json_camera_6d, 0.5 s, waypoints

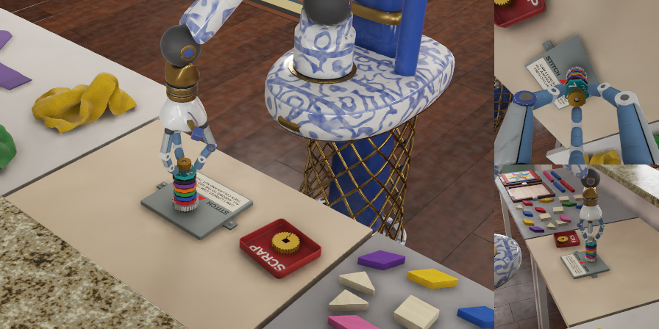R -125 -6 1515, -2 83 56, -99 -10 11, 40, tips 0 -28 147, 24 14 147, -24 14 147. Base. Camera 980, 2 -83 -56
{"arm": {"position": [-0.125, -0.006, 1.515], "rotation": [-0.150, 0.547, -0.824, -0.988, -0.101, 0.112], "gripper": 0.040, "thumb": [0.000, -0.028, 0.147], "index": [0.024, 0.014, 0.147], "middle": [-0.024, 0.014, 0.147]}, "base": [0.000, 0.000, 0.000]}

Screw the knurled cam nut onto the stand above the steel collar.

{"arm": {"position": [-0.124, -0.006, 1.515], "rotation": [0.741, 0.386, -0.549, -0.671, 0.397, -0.626], "gripper": 0.029, "thumb": [0.000, -0.021, 0.147], "index": [0.018, 0.010, 0.147], "middle": [-0.019, 0.010, 0.147]}, "base": [0.000, 0.000, 0.000]}
